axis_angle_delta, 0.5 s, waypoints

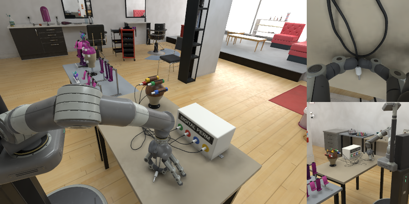R 572 -159 5, -11 -17 -98, 68 -73 5, 0, tips 0 -13 158, 30 124 158, 0 10 160, -30 124 157. Camera 346 -621 724, 32 79 -52, 93 -36 3

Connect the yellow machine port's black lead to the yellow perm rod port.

position: 0.0 0.0 4.0; rotation: -0.92 0.27 -0.28 0.1; gripper: 0.1; thumb: 0.0 0.1 -0.1; index: 0.0 -0.4 0.4; middle: 0.0 -0.6 -0.3; ring: 0.0 -0.9 0.7
